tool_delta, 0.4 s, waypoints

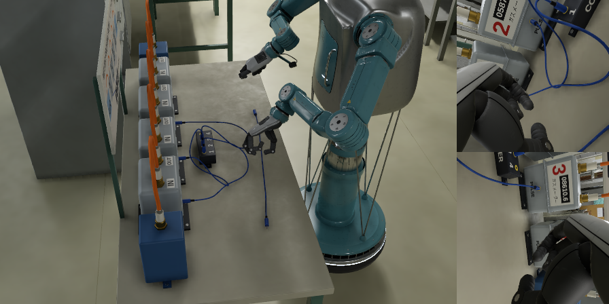R 70 1049 1755, -29 84 46, -85 0 -53, 13, tips 18 27 106, 17 67 107, 7 44 74. L 96 1083 1307, 2 91 -41, 100 1 7, 12, tips 17 -28 106, 17 -66 108, 6 -43 74. Base. Camera 1204, 0 63 78, 100 1 0

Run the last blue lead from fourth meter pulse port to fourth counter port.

R587521473511500516499t500500500i500499500m500500500 L368503558502487503501t500500500i500500500m500500500 B500500500
